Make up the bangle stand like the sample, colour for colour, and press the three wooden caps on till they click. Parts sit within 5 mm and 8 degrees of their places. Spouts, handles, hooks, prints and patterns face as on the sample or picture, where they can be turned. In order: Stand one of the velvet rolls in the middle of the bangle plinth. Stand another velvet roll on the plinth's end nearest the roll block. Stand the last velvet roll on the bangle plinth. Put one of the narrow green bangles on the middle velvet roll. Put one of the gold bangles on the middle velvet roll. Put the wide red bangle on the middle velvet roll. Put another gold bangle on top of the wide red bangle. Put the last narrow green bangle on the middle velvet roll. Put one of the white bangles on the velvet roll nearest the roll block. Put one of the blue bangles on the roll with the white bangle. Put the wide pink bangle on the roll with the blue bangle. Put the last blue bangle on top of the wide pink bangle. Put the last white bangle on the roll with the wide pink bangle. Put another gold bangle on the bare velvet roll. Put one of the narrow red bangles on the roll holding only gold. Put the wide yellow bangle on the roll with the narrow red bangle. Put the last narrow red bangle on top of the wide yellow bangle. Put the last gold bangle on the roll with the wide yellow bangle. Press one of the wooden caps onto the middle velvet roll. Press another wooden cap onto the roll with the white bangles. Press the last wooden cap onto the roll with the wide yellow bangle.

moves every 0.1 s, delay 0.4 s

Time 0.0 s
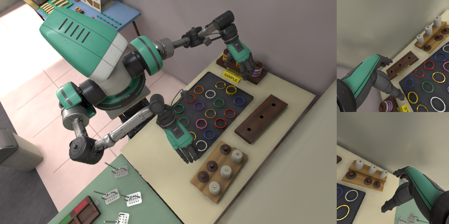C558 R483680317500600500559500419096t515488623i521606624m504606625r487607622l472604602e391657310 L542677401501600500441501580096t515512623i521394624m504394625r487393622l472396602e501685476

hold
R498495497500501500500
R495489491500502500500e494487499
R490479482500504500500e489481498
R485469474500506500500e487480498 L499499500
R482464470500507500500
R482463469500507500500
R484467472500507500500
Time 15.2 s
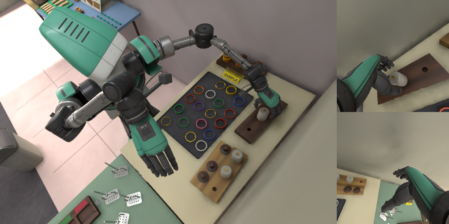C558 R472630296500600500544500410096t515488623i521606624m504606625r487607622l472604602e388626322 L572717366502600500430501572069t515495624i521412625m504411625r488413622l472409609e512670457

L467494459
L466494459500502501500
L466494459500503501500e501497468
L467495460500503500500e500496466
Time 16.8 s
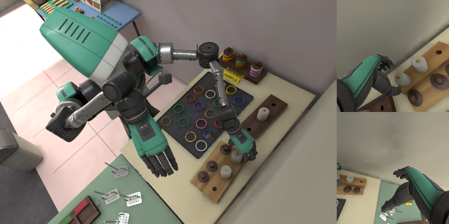C558 R472630296500600500544500410096t515488623i521606624m504606625r487607622l472604602e388626323 L535714318501600500437501578069t515495624i521412625m504411625r488411622l472409609e514670423

L500522501t500493500l500506500
L500523501t500494500i500505500m500505500r500505500l500506500
L500520500t500495500i500505500m500505500r500505500l500506500
L500513500t500496500i500505500m500505500r500505500l500506500
L500506500t500496500i500505500m500505500r500505500l500506500
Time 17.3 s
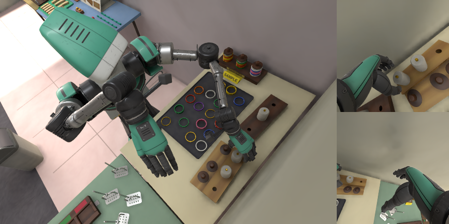C558 R472630295500600500544500410096t515488623i521606624m504606625r487607622l472604602e388626323 L535718318501600500437501578061t515491624i521415625m504415625r488414622l472415609e513672423

Lt500496500i500505500m500505500r500505500l500506500
Li500505500m500505500r500505500l500506500
Lt500496500i500505500m500505500r500505500l500506500
Lt500501500i500501500m500505500r500505500l500505500
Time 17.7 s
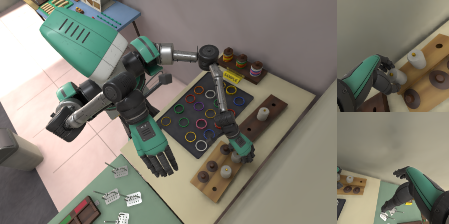C558 R472630295500600500544500410096t515488623i521606624m504606625r487607622l472604602e388626323 L535726318501600500437500578049t515485624i521421625m504420625r488420622l472422609e513675423

Lm500505500r500505500l500505500
Lt501489499i500506499m500502500r500504500l501499500
Lt502475495i499512498m500503499
L499497500t503466490i499516496m500506497
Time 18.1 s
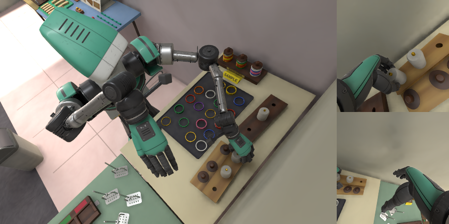C558 R472630295500600500544500410096t515488623i521606624m504606625r487607622l472604602e388626323 L535726318501600500437501578042t515483624i521425626m504426625r488426622l472429609e513675423

L500493500t503469491i499517496m500508497
L500486500t503470491i500520495m500511497r500502500l500501500
L501480501i500522495
L505476508e502488508
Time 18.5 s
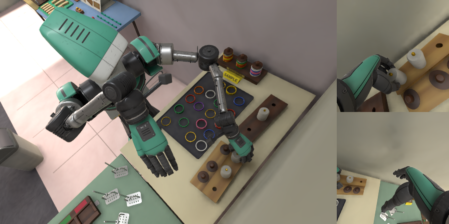C558 R472630295500600500544500410096t515488623i521606624m504606625r487607622l472604602e388626323 L535726318501600500437501578040t515481624i521425626m504426626r488431622l473430609e513675423

L511476517
L518480530
L524486539
L528491544
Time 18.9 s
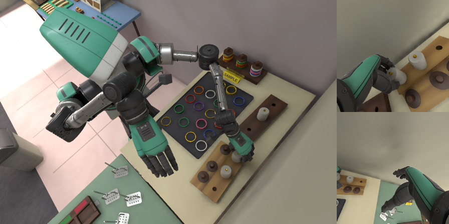C558 R472630295500600500544500410096t515488623i521606624m504606625r487607622l472604602e388626323 L535720318501600500437501578039t515479624i522425626m504426625r488432622l473430609e514672424

L528494544
L527497542
L525500539
L520505532
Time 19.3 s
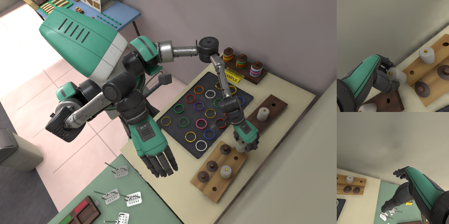C558 R472630295500600500544500410096t515488623i521606624m504606625r487607622l472604602e388626323 L545712334502600500437501578039t515479624i522425626m504427625r488433622l473430609e515670438

L515509523
L508511512
L503509504
L499505500
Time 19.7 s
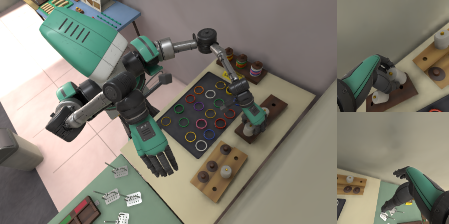C558 R472630295500600500544500410096t515488623i521606624m504606625r487607622l472604602e388626323 L554712349502600500437501578039t515479624i522425626m504427625r488433622l473430609e514670451

hold
hold
hold
L500505501
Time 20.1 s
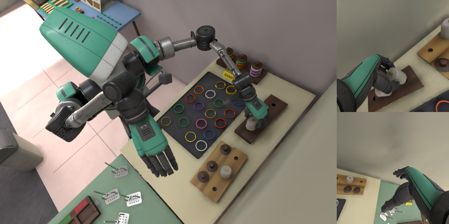C558 R472630295500600500544500410096t515488623i521606624m504606625r487607622l472604602e388626323 L557716353501600500437500578039t515479624i522425626m504427625r488433622l473430609e513671453

L500510502
L500512502499500501500
L499510500
L499513500500500500500
L500514500e500499500
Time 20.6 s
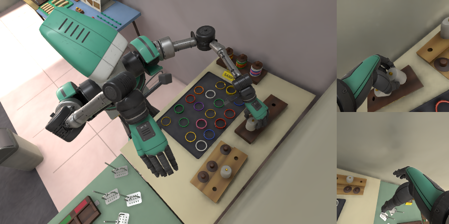C558 R472630295500600500544500410096t515488623i521606624m504606625r487607622l472604602e388626323 L557718354501600501437500578039t515479624i522425626m504427625r488433622l473430609e513671454

L500517501
L500518501
L500516501
hold
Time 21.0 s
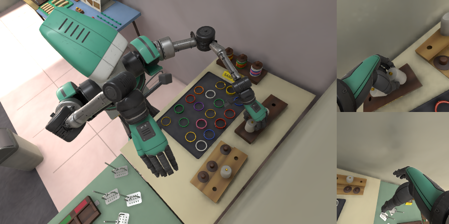C558 R472630296500600500544500410096t515488623i521606624m504606625r487607622l472604602e388626323 L557722354501600500437501578038t515480624i522425626m504427625r488433622l473430609e513672454

hold
hold
L500511500
L501514501
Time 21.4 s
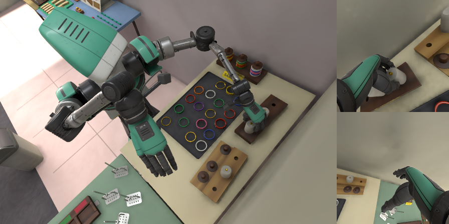C558 R471630296500600500544500410096t515488623i521606624m504606625r487607622l472604602e388626323 L557726354501600500437501578038t515480624i522425626m504427625r488433622l473430609e513672454

L500514501
Lt503469491i499519496m500509498
hold
hold
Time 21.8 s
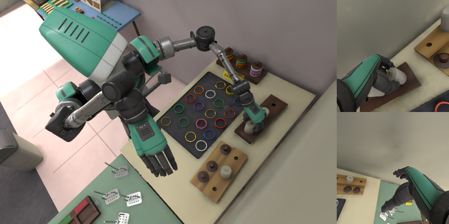C558 R471629296500600500544500410096t515488623i521606624m504606625r487607622l472604602e388626323 L557726354502600499437502578038t515480624i522426625m504427625r488433622l473430609e513672454

L500507501t503476494i499514497m501507498
L500501501t501492499i500505500m500503500
L500500501t500501500i501500500m500500499r500499500l500499500
Lt500501500i500499500m500499500r500498500l500498500
Lt500501500i500498500m500498500r500497500l500497500
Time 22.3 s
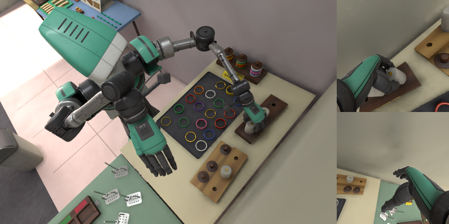C558 R471630296500600500544500410096t515488623i521606624m504606625r487607622l472604602e388626323 L557726354502600499437502578039t514479624i522425626m504426625r488433622l473430609e513672454

L499499501t500502500i500498500m500498500r500497500l500497500
L499490500t500506500i500495500m500495500r500493500l500493500
L498480497t500511500i499489499m500488499r500488500l500485500
L490472486t501512500i499487499m500487500r500487500
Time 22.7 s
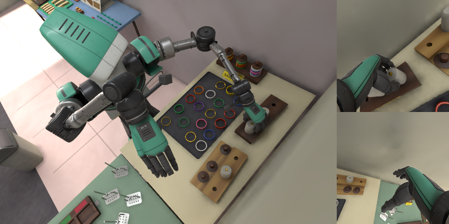C558 R472630295500600500544500410096t515488623i521606624m504606625r487607622l472604602e388626323 L557726354501600500437501578043t514482624i522423626m504425625r488431622l473429609e513672454

L480471472i499493500m500492500r500487500l501491500
L471478461r500491500
L468485455t500501500e503496465
L466491453i500501500l500498500e502496459
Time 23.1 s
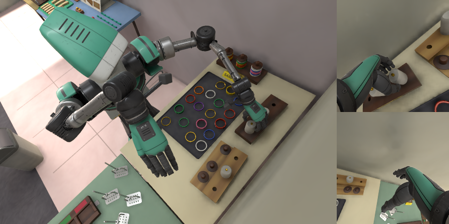C558 R472630296500600500544500410096t515488623i521606624m504606625r487607622l472604602e388626323 L555719352501600500437501578063t514491624i521413625m504414625r488419622l473415609e513671453

L466492453l499497499e499496457
L465494453e496498456
L466492453e493497455
L466497454e490498454
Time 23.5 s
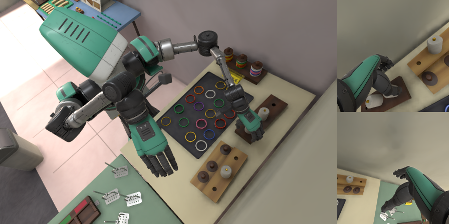C558 R472630295500600500544500410096t515488623i521606624m504606625r487607622l472604602e388626323 L543712334501600500437501578069t515495624i521411626m504411625r488411622l473411609e515669438

L468498456500500499500
L472502462
L478508471
L488511485
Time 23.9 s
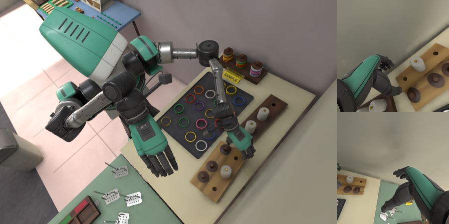C558 R472630295500600500544500410096t515488623i521606624m504606625r487607622l472604602e388626323 L529710314501600500437500578069t515495624i521411626m504411625r488411622l473412610e513668419

L496510495
L500507500
hold
hold
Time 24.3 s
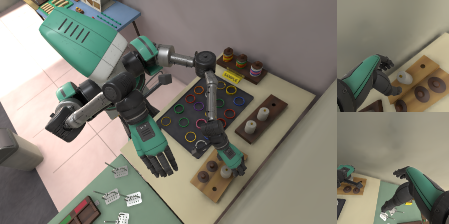C558 R472630295500600500544500410096t515488623i521606624m504606625r487607622l472604602e388626323 L520713301502600500437501578069t515495624i521411626m504411625r488411622l473412610e508669407

hold
L500507500t500494500i500504500m500505500r500504500l499502500
L500516500l499502500
L500523500t500494500i500504500m500505500r500504500l499501499
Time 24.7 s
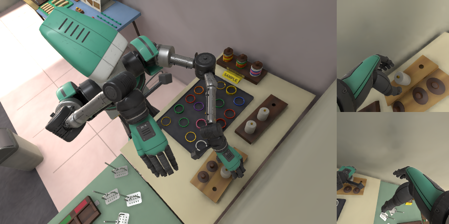C558 R472630295500600500544500410096t515488623i521606624m504606625r487607622l472604602e388626323 L520714301502600500437501578069t515495624i521411626m504411625r488411622l473412610e508670407

L500523500t500495500i500504500m500505500r500504500l499498499
L500519501t500496500i500505500m500505500r500505500l499497498e500505500
L500513501t500496500m500505500r500505500l499495498
L500506500t500496500i500505500m500505500r500505500l499492498
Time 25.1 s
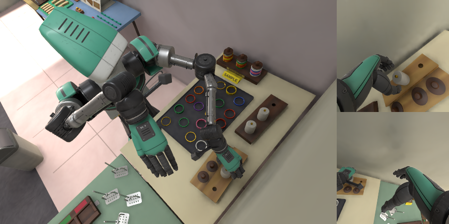C558 R472630295500600500544500410096t515488623i521606624m504606625r487607622l472604602e388626323 L520720301502600500437501578059t515490624i521415626m504416625r488414622l473417611e508673407

Lt500496500i500505500m500505500r500505500
Lt500496500i500505500m500505500r500505500
Lt500496500i500505500m500505500r500505500
Li500506500m500505500r500506500
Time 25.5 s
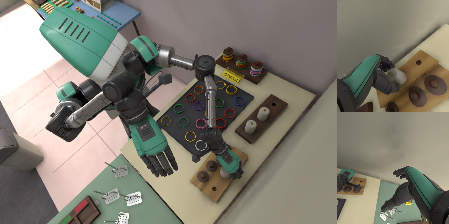C558 R472630295500600500544500410096t515488623i521606624m504606625r487607622l472604602e388626323 L520726301502600500437501578049t515485624i521420626m504422625r488420622l473416611e508674407

Lt500496500i500503500m500501500r500506500
Lt501483497i500508498m500503498
Lt502471493i500513497m501506498l500501500
L500497501t503469491i500516496m501508497
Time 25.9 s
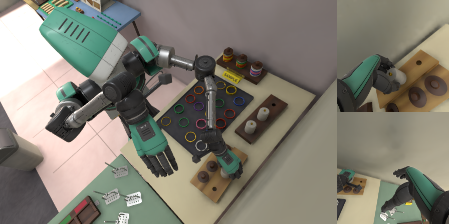C558 R472630295500600500544500410096t515488623i521606624m504606625r487607622l472604602e388626323 L520726301502600500437501578042t515483624i521425626m504427626r488426622l472410609e508674407

L500492500t503470491i499518496m501511497r500501500
L500484500i499519496r500502500l500502501
L500476501t502471491
L503466503
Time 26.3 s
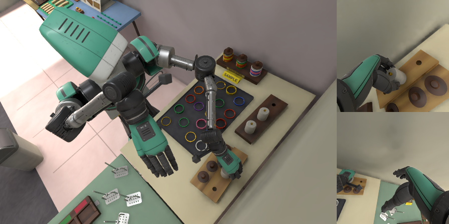C558 R472630295500600500544500410096t515488623i521606624m504606625r487607622l472604602e388626323 L520726301501600500437501578039t515479624i522425625m504426625r488431622l472411609e508674407

L507459508l500499500
L516458518e508482517
L525463528e511484526
L533473536e511491532
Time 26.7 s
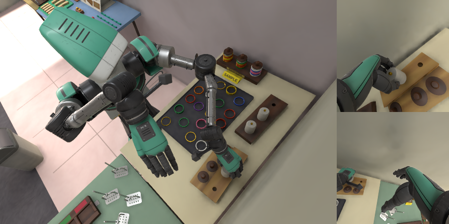C558 R472630295500600500544500410096t515488623i521606624m504606625r487607622l472604602e388626323 L520716301502600500437501578039t516479624i522425626m504426625r488432622l472413610e508671407

L536483539e510496536
L537490541
L537495542
L538494542
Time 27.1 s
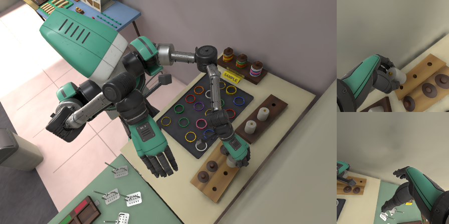C558 R472630295500600500544500410096t515488623i521606624m504606625r487607622l472604602e388626323 L530702312502600500437501578039t516479624i522425626m504426625r488432622l472412610e512666417

L538495542
L537495542
L538495542
L538495542e499497526
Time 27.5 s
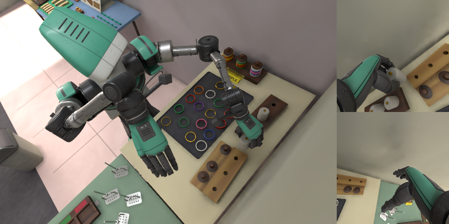C558 R472630295500600500544500410096t515488623i521606624m504606625r487607622l472604602e388626322 L545699330502600500437501578039t516479624i522425626m504426625r488432622l472412610e515666432

L538495542
L538494542
L538495542
L538496541
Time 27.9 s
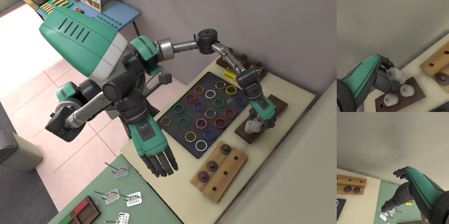C558 R472630295500600500544500410096t515488623i521606624m504606625r487607622l472604602e388626322 L561697348502600500437501578039t516479624i522425626m504426625r488432622l472412610e514666445

L538498541
L537505541
L535514539
L529527532
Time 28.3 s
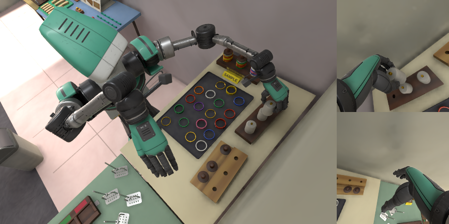C558 R472630295500600500544500410096t515488623i521606624m504606625r487607622l472604602e388626322 L577695366501600500437500578039t516479624i522425626m504426625r488432622l472412610e513666452

L521537524
L513538514
L506532507
L501523502
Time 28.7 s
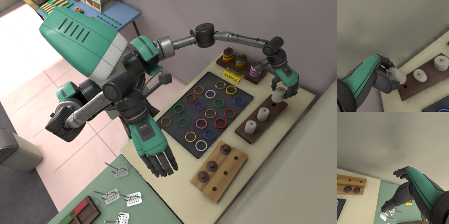C558 R472630296500600500544500410096t515488623i521606624m504606625r487607622l472604602e388626322 L591701382501600501437500578039t516479624i522425626m504426625r488432622l472412610e513668455

L499514501e501500501
L499506500
L500501500500500500500
hold
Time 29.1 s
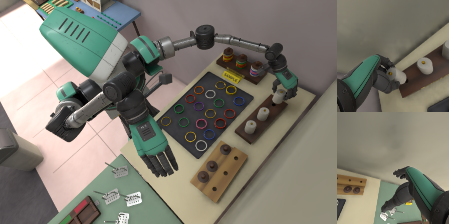C558 R472630295500600500544500410096t515488623i521606624m504606625r487607622l472604602e388626322 L594716386501600501437500578039t516479624i522425626m504426625r488432622l472412610e512671456

hold
L499503501
L498508502t503471491i498520495
L498511503
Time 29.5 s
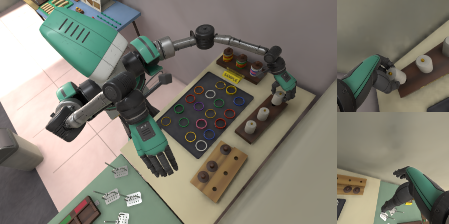C558 R472630295500600500544500410096t515488623i521606624m504606625r487607622l472604602e388626323 L594717386501600501437500578039t516479624i522425626m504426625r488432622l472412610e512671456

L499511502
L500512501
L500515500
L500517500
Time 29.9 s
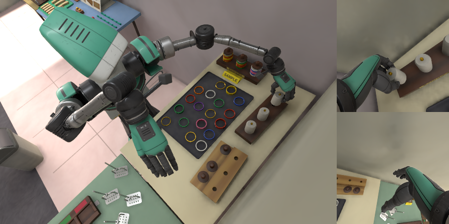C558 R472630295500600500544500410096t515488623i521606624m504606625r487607622l472604602e388626323 L594720386501600501437500578039t516479624i521425626m504426625r488432622l472412610e512671457

L500519501
L500517501
hold
hold
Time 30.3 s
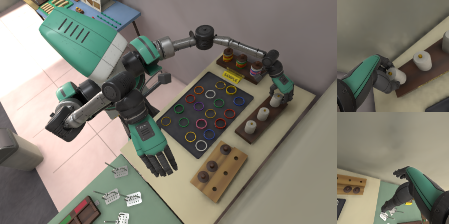C558 R471629296500600500544500410096t515488623i521606624m504606625r487607622l472604602e388626323 L594724386501600500437501578039t516479624i520425625m504426625r488432622l472412610e512672456

hold
L500510500
L501513500
L501513501
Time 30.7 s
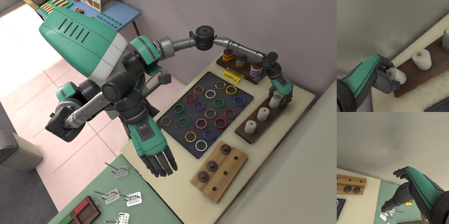C558 R471630296500600500544500410096t515488623i521606624m504606625r487607622l472604602e388626322 L594726387501600500437501578039t516479624i520425625m504426625r488432622l472412610e512673457

hold
Lt502470491i500518496m500510498
hold
L500511501t501477494i500514497m500507498
L500506500t500492499i499505500m501503500
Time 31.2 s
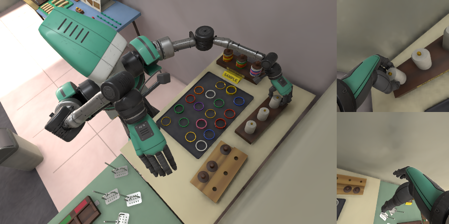C558 R471629296500600500544500410096t515488623i521606624m504606625r487607622l472604602e388626323 L594727387502600500437501578038t516480624i520425625m504427625r488432622l472412610e512673456

L500501500t500501500i499500500m501500500r500499500
L500500500t500502500i499499500m501499500r500498500
Lt500502500i500498500m500498500r500497500l500498499
Lt500501500i500498500m500497500r500497500l500497499
L500498501t500506500i500494500m500494500r500493500l500493498
